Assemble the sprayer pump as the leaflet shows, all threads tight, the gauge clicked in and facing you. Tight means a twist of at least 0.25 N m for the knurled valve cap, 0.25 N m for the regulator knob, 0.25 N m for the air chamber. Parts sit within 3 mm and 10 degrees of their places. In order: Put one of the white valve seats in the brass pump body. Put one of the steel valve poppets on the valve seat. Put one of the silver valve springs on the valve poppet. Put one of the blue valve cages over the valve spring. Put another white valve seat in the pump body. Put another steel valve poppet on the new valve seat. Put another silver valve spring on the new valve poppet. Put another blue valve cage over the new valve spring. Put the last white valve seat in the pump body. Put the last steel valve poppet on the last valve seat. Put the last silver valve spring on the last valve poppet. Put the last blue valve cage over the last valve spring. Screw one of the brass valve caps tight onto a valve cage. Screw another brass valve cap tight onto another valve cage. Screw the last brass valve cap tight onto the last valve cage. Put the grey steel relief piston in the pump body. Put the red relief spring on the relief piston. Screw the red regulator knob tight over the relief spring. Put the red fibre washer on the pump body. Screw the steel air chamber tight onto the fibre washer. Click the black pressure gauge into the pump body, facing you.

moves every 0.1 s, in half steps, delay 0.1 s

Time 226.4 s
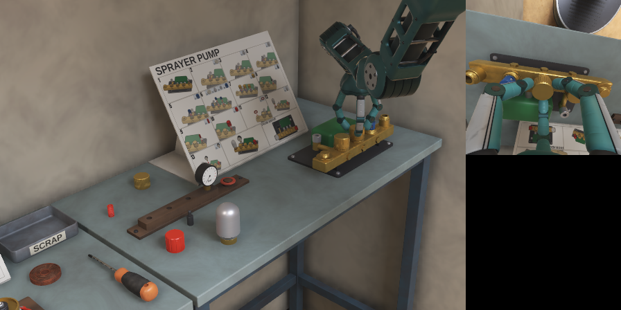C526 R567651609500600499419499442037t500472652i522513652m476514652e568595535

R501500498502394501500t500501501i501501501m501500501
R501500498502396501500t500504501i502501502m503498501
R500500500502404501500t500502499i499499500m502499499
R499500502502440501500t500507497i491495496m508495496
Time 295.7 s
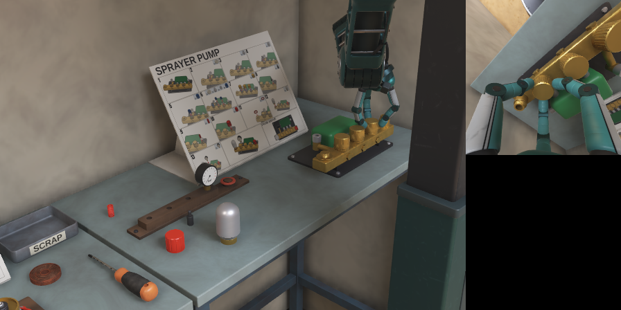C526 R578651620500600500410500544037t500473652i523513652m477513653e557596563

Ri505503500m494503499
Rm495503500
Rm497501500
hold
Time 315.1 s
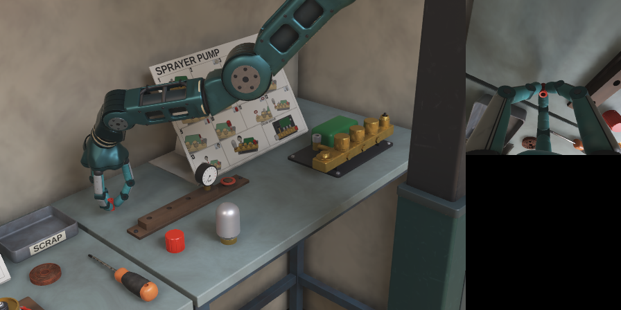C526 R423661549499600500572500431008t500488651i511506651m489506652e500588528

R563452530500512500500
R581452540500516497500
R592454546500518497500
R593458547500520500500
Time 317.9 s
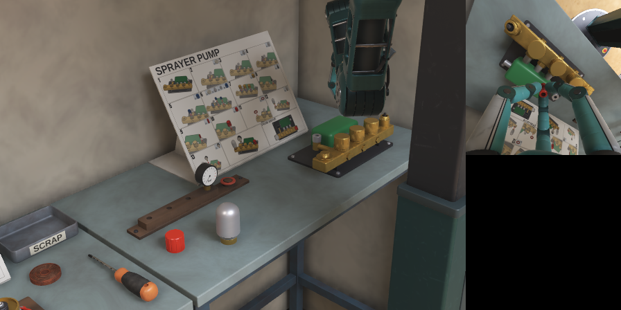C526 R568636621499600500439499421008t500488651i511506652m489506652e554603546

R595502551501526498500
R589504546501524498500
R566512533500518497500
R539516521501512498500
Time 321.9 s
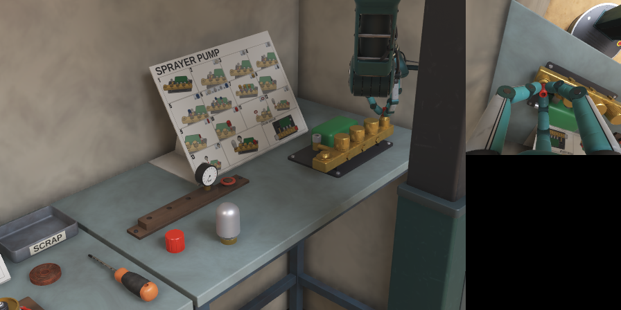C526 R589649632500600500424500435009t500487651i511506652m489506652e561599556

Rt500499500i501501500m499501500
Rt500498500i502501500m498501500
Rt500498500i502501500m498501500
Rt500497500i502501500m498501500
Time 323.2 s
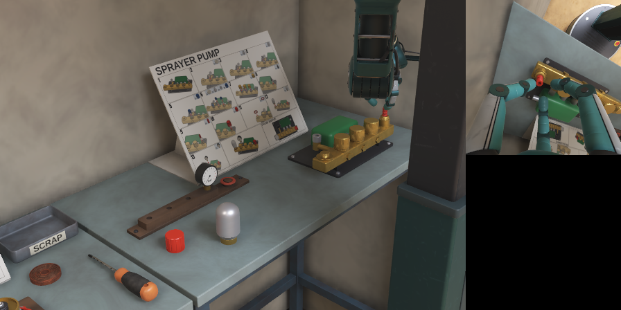C526 R585641628500600501427500432039t500471653i524514652m476514652e559600553

R429494435498484499500
R423498430500482500500
R421500429499480502500
R421500429499480502500
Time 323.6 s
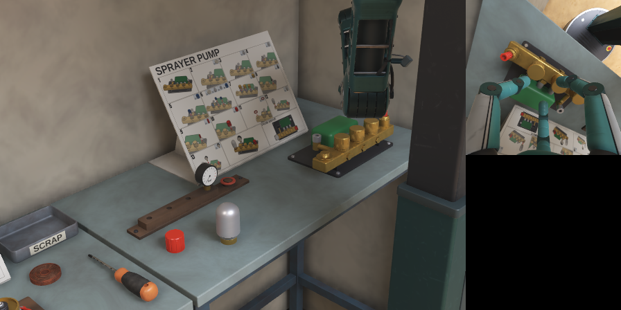C526 R569640613501600501437501423052t500465653i529517652m470517652e554605537

R421500429499480502500
R421502429499480502500
R421502429499478502500
R421502429499478502500
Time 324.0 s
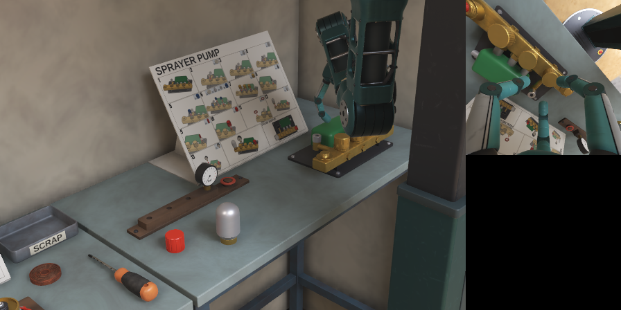C526 R551640598501600501450501414052t500465653i529517652m470517652e553607521

R421502429499476502500
R420502430499472502500
R420502430499470502500
R420500430499472502500
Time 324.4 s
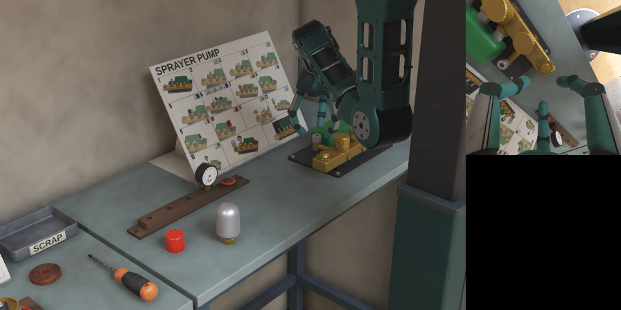C526 R534641582501600501468501405052t500465653i529517652m470517652e559606511

R419500429497472503500
R419502429496470502500
R419502429499470502500
R419502429499470502500
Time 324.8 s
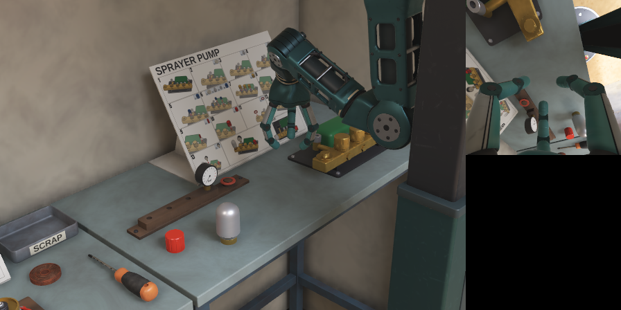C526 R517640567501600501490501401052t500465653i529517652m470517652e565605513

R419502429497472503500
R419502429496476502500
R419502429497480500500
R417500428499484502500
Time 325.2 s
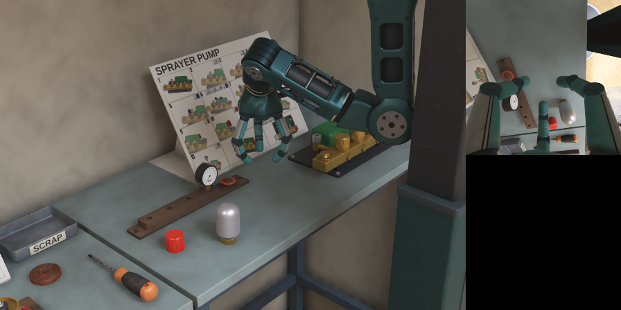C526 R500641551501600501508501400052t500465653i529517652m470517652e561606519

R417500428499490502500
R417500428
R417500428497498500500
R419500429
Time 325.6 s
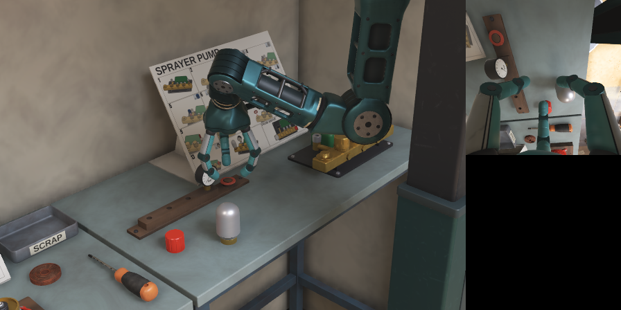C526 R482641535500600501513501401052t500465653i529517652m470517652e546606521

R422500431
R426502435
R436508443
R448516453
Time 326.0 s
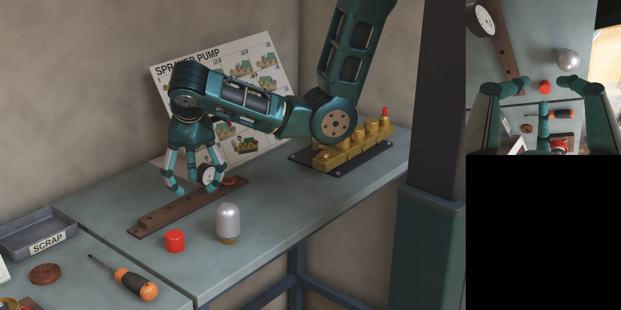C526 R466642521501600500513500401052t500465653i529517652m470517652e530603516

R461528463
R470540473
R480546484
R489542491
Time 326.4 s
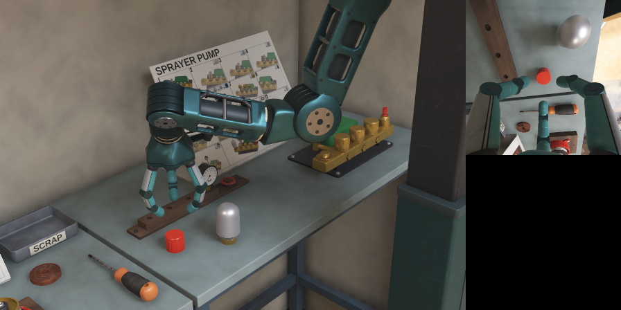C526 R459650515501600500513500401052t500465653i529517652m470517652e524601514

R498528496
R501512498
hold
hold
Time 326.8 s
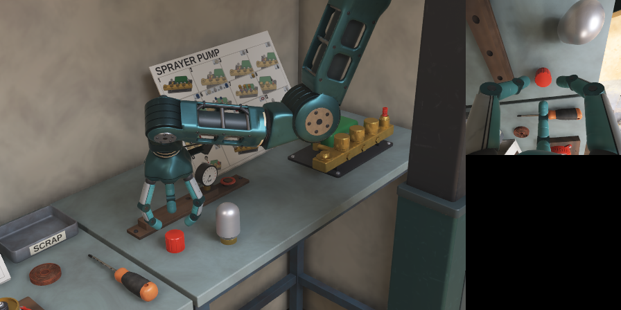C526 R459653514500600500513500401052t500465653i529517652m470517652e524601514

hold
hold
R499518502
R500538500
R502548501
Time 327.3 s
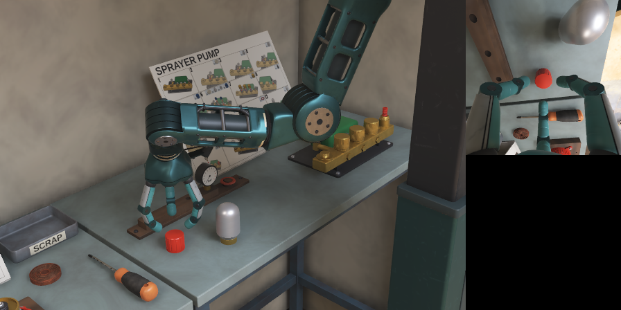C526 R458658514500600500513500401052t500465653i529517652m470517652e524601514

R502548501t500503500i498499500m502499500
R500536500t500505500i496498500m504498500
R500520500t500505500
Rt500505500i496498500m504498500
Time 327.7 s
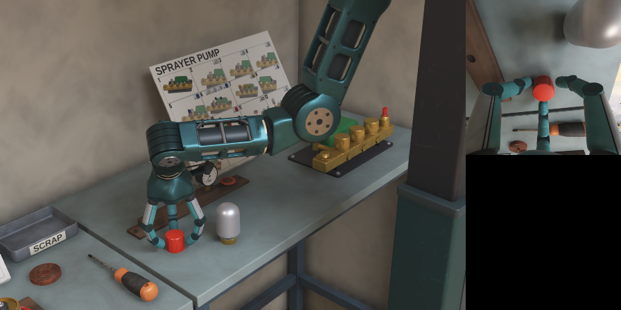C526 R458665514500600500513500401045t500470653i527515652m473516652e524601514

Rt500505500i496498500m504498500
Rt500505500i496498500m504498500
Rt500505500i496498500m504498500
Rt500505500i496498500m504498500
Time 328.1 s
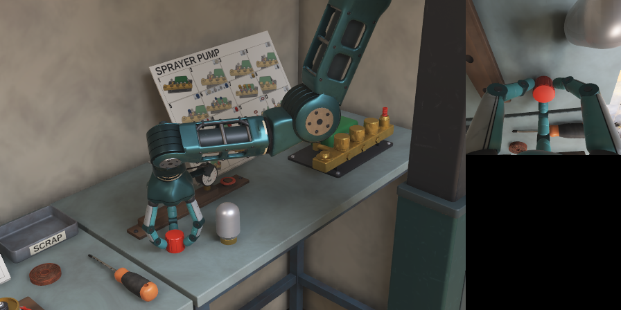C526 R459665515500600500513500401035t500475653i523513653m477513653e524601514

Rt500503499i497498499m503498499
Rt500508496i490494495m510494495
Rt500513494i484491492m517491492
Rt500514493i482490491m518490491
hold
R500500500
Rt500513495
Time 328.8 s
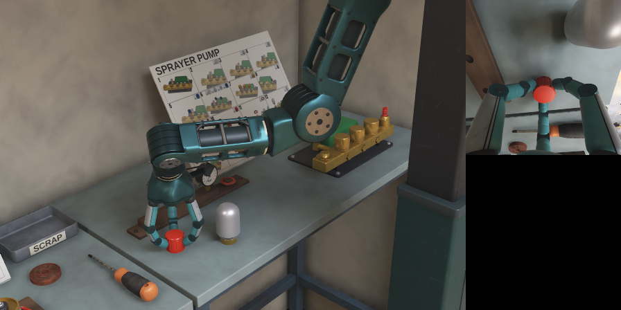C526 R459666515500600500513500401032t500477652i522513652m478513652e524601514

R500492500
R500476503
R507462513500502500500
R515452530500504500500
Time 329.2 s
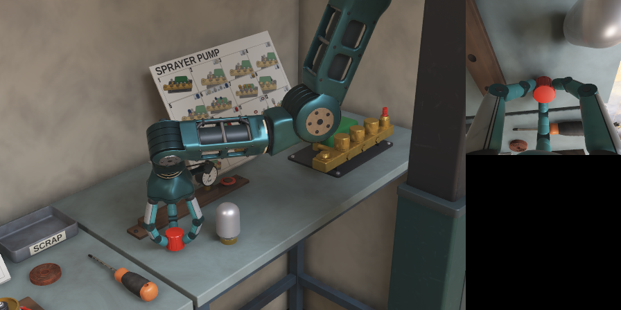C526 R459662515500600500513500401032t500477652i522513652m478513652e525602514

R525448551500506500500
R536448570500508500500
R540450581500510500500
R542450588501510498500
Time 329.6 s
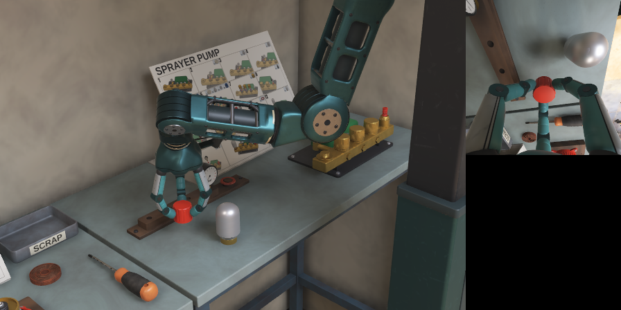C526 R465651527500600500508500400032t500477652i522513652m478513652e532604519

R544452589501510498500
R544452589501510498500
R545454588501510498500
R546458586500510500500
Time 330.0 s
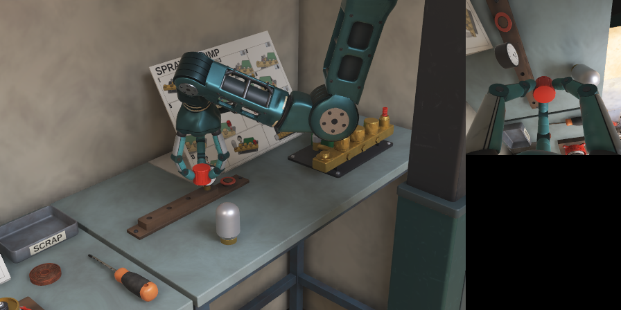C526 R475640547500600499500499400032t500477652i522513652m478513652e537605524

R550466584502510501500
R554474585503512500500
R561482583501512498500
R567490583501512498500
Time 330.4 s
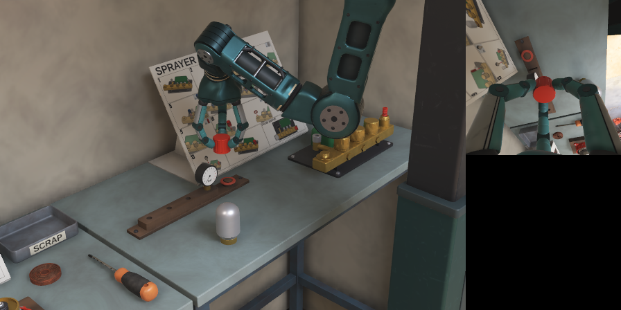C526 R486633566499600499492499400032t500477652i522513652m478513652e540606527

R573496582501512498500
R574498580503512500500
R575500582503510500500
R575500582501510498500
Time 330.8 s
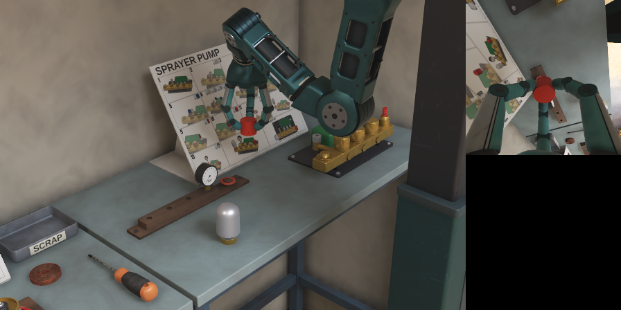C526 R502632583499600499483499401032t500477652i522513652m478513652e544606529

R574500580501512498500
R575500582501512498500
R578500579503512500500
R580500573503512500500
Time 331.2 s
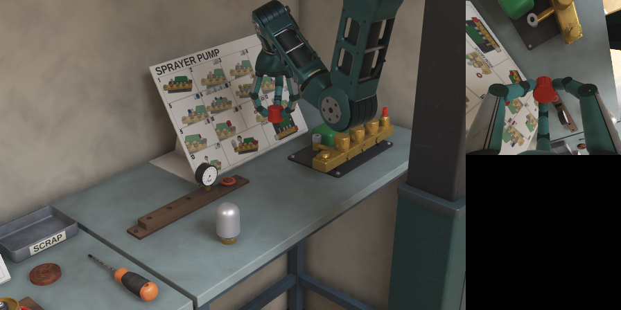C526 R519632601500600499475499403032t500477652i522513652m478513652e545605535

R585500564501512498500
R592500554501510498500
R596500547501510498500
R601500541501510498500
